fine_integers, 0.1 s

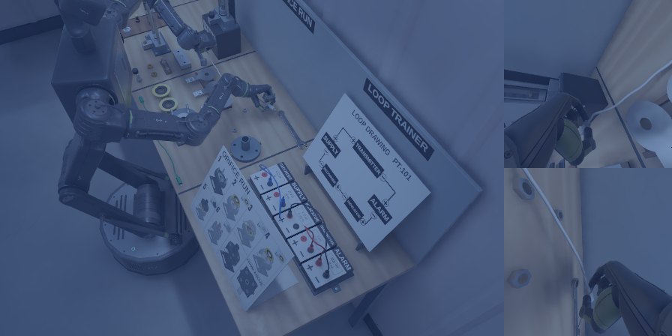R 615 79 51, 53 -50 -68, 72 69 6, 3, tips 18 34 106, 18 58 107, 7 46 62, -10 43 55, -22 42 50. L 362 420 88, -22 49 -85, -88 -48 -5, 2, tips 16 -35 105, 19 -58 106, 7 -45 62, -11 -43 55, -22 -42 51. Base. Camera 412 -1055 1294, 6 56 -82, 99 -11 -1
61473,7905,5069,9522,21440,-3336,291,1780,3404,10606,1843,5821,10689,658,4567,6196,-993,4298,5550,-2209,4243,5048,36208,42004,8835,-23674,13887,6466,178,1631,-3473,10526,1924,-5814,10642,662,-4490,6219,-1055,-4333,5537,-2207,-4240,5054,0,0,0

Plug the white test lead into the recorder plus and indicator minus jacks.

62768,8287,9534,9653,21684,-3171,0,1853,4095,10210,1971,5157,10321,660,4571,6186,-1005,4250,5579,-2158,4200,5018,37686,40912,12174,-23928,14472,6004,0,1630,-3966,10279,2016,-5179,10269,662,-4492,6211,-1035,-4328,5508,-2152,-4214,5071,10,-13,-1
